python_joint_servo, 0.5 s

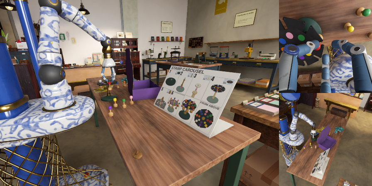R joints -83 10 -48 121 10 52 145, 338 224 1000, 0 1 -100, -43 -90 -1, 31, tips 0 -24 147, 20 12 147, -21 12 147. Torso joints 532. Base. Camera 350 -720 1191, 20 93 -32, 98 -22 -4
arm.servo_j([-1.451, 0.179, -0.844, 2.109, 0.176, 0.914, 2.524])
arm.gripper.move(0.031)
arm.move_thumb(0.000, -0.024, 0.147)
arm.move_index(0.020, 0.012, 0.147)
arm.move_middle(-0.021, 0.012, 0.147)
torso.move(0.532)
base.move(0.000, 0.000, 0.000)

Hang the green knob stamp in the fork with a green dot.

arm.servo_j([-1.048, 0.248, -0.750, 2.176, 0.242, 0.792, 1.427])
arm.gripper.move(0.032)
arm.move_middle(-0.021, 0.012, 0.146)
